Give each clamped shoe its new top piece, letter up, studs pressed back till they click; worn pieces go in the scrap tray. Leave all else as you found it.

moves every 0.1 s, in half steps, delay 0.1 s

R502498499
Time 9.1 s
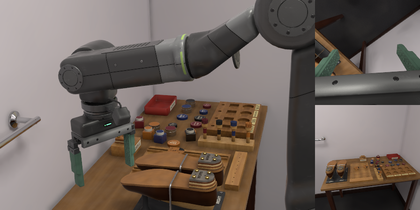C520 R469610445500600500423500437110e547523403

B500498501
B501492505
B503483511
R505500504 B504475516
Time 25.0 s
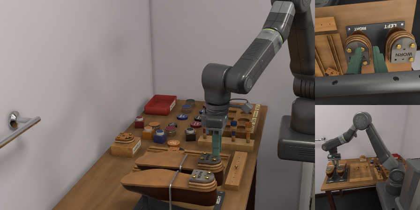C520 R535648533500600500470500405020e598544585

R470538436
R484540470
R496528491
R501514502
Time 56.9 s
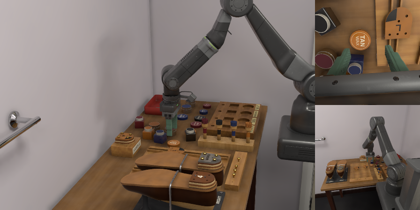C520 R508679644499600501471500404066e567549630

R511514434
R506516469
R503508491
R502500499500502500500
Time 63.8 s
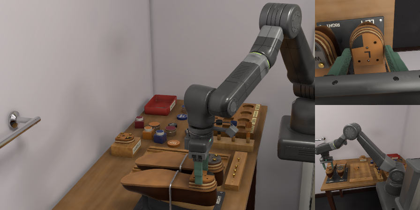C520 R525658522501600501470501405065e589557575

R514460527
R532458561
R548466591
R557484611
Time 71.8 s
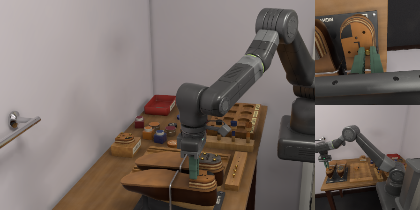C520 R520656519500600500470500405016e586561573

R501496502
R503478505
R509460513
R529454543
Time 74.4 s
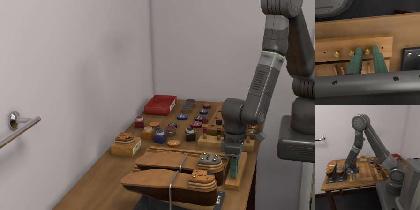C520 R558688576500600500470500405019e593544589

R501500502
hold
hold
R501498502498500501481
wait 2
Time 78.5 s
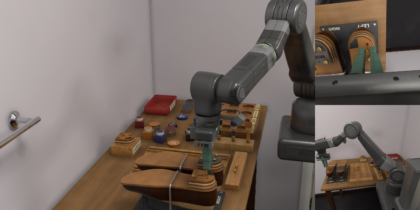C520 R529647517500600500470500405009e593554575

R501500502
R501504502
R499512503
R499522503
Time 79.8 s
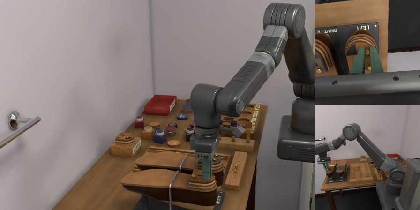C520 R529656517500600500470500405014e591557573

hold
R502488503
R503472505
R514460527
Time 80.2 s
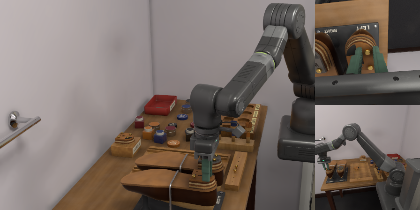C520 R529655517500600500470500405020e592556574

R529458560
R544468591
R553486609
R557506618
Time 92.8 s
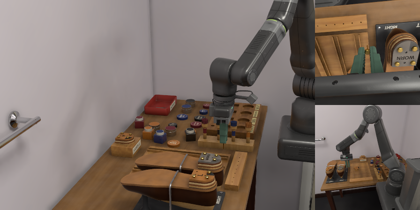C520 R543648561500600500470500404010e605533601

R431462392
R430476391
R432492394
R439508404
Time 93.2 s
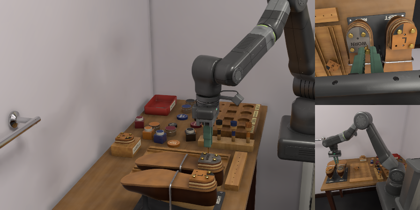C520 R528643537500600501470501404010e595544587

R457520435
R479528466
R493518490
hold
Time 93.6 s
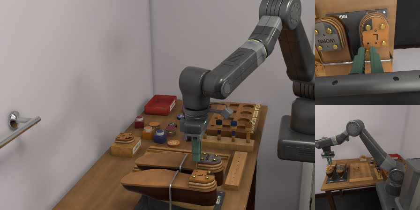C520 R522648528500600500471500404010e590553580

hold
hold
R503502501
R503508501
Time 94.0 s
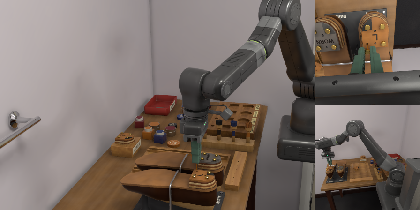C520 R522648528500600500471500404010e590553580

R503520501
R501530502
R501532502
R501528502
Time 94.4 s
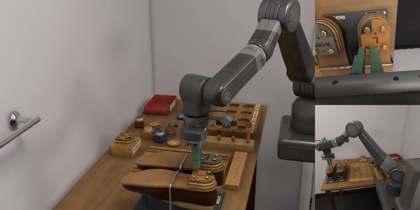C520 R522654527500600500471500404010e588554578

R501516502
R501504502
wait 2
R501500502500502500510
hold
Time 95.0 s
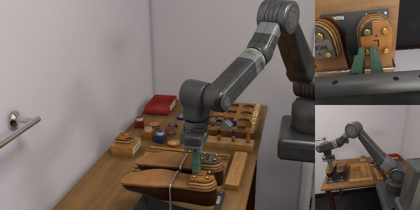C520 R522656528500600500470500404010e588555578

hold
hold
R501490502
R501480502
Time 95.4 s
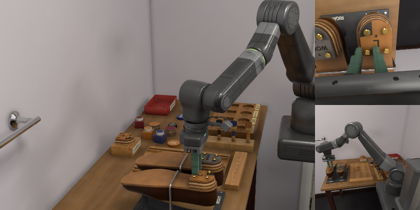C520 R522656528500600500470500405020e588555578

R501478502
R503486501
hold
hold
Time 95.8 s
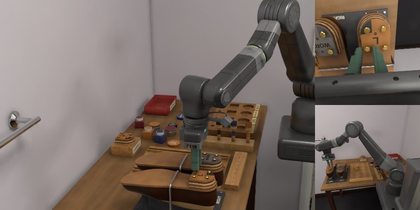C520 R522653527500600500470500405020e589554579

hold
R501500502498500501481
hold
R502498503
hold
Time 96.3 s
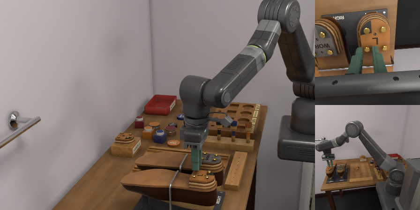C520 R522653527500600500470500405000e589554579

R501498502
hold
R501500502
R502504503
R502510503
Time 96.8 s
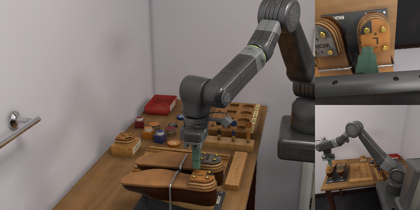C520 R522653528500600500470500405000e589554579

R502512503
R501512502
R501516502
R501518502
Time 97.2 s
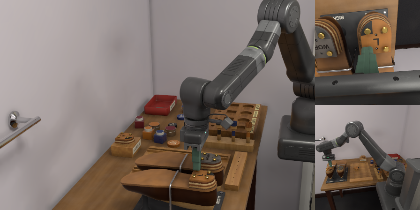C520 R522655528499600499470499405000e588554578

hold
hold
hold
R503504501
R507492500
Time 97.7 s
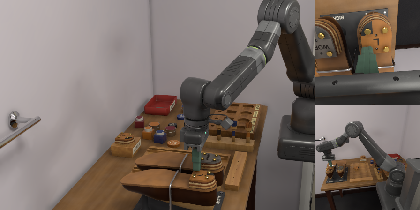C520 R522655528499600500470499405000e588555578

R524486493
R543484485
R543496485
R532506490
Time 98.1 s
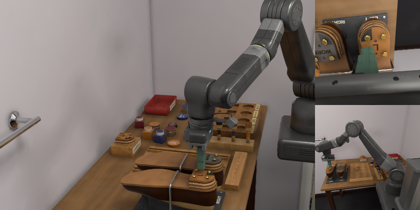C520 R528653525500600500470499405000e592552578

R517514496
R504512499
R501514502
R501518502
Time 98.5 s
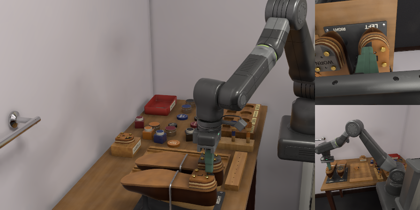C520 R531654524499600499470499405000e593552578

hold
hold
R501504502
R501494497
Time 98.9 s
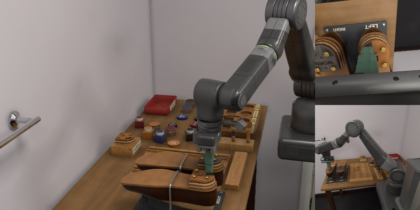C520 R531655524499600500470499405000e593552577

R496488483
R491486470
R491496470
R493506476
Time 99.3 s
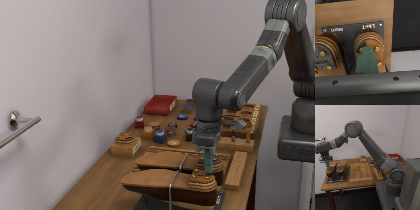C520 R529653519500600500470500405000e592555575

R496512488
R499512498
R501514502
R501518502
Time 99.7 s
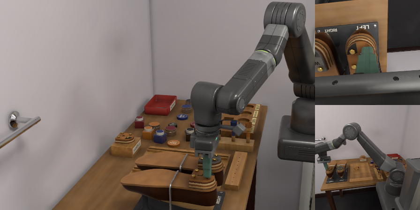C520 R529654517499600499470499405000e592556573

hold
hold
R499504503
R495492503
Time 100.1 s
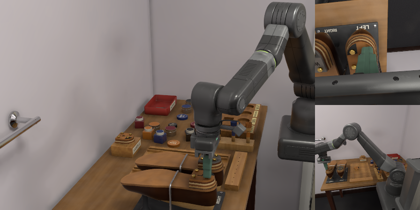C520 R529655517500600500470500405000e591557573

R477486509
R459486514
R459496514
R468506510
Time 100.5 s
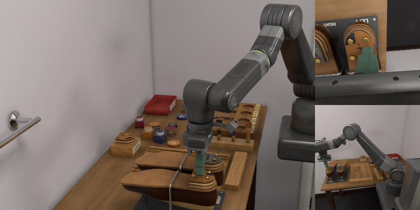C520 R522653519500600500470500405000e588559574

R486512505
R497514502
R501512502
R501518502
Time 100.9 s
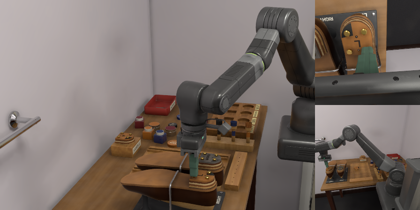C520 R519654519499600499470499405000e586560573

hold
R501516502502500499500
hold
hold
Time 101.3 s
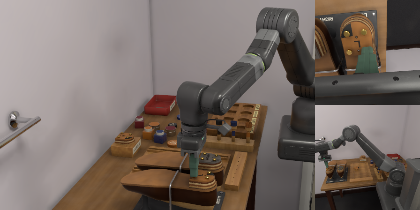C520 R520655519500600500470500405000e586561573

R503498508500500500519
R508480522
R520468561
R532466599
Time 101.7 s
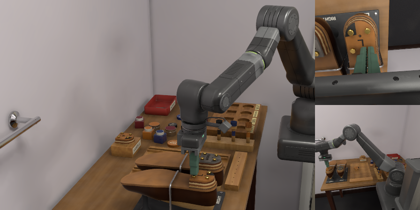C520 R521652524500600500470500405019e588555577

R540480625
R542496629
R535514604
R525530572
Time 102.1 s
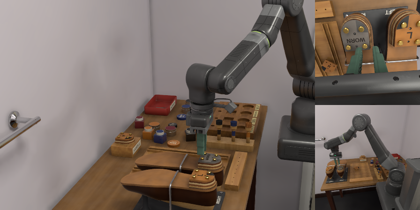C520 R529651550499600499470499405019e595542592

R513532537
R505524514
R502514503
R501504502
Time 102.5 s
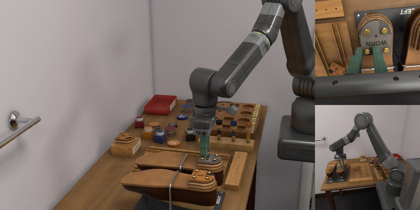C520 R531656554500600500470500405019e594542593

hold
hold
R501498502500500500481
hold
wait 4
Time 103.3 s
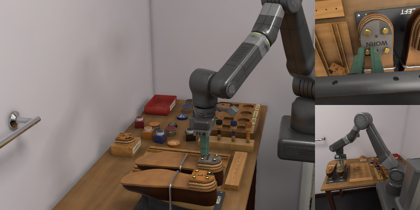C520 R530656554500600500470500405010e594542593

R501492502
R501482502
R501464502
R503450501
R506452505
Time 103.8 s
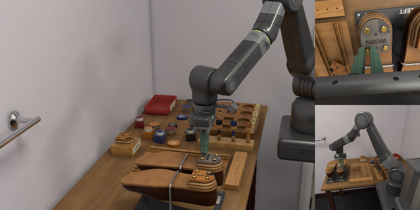C520 R530651554500600500470500405010e596539595

R516462516
R531490534
R547524555
R562552572
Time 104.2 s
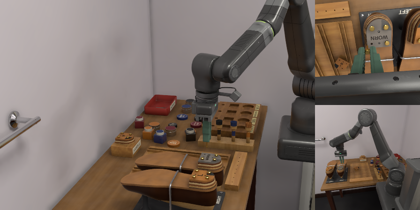C520 R535646559500600500470500405010e601535600

R570566581
R574572583
R575574584
R570574581
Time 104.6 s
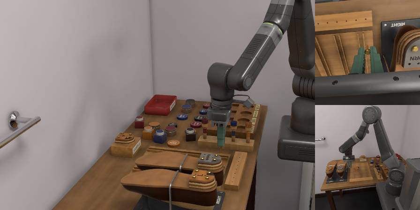C520 R550661576500600500470500405010e604532604

R564574575
R549568556
R529552531
R512532514
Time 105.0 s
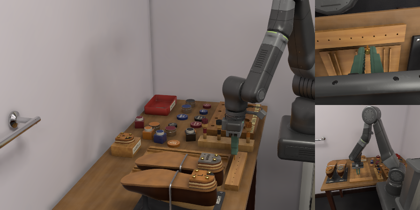C520 R561676590500600500470500405010e600535602

R503514505
hold
hold
hold
R500512500
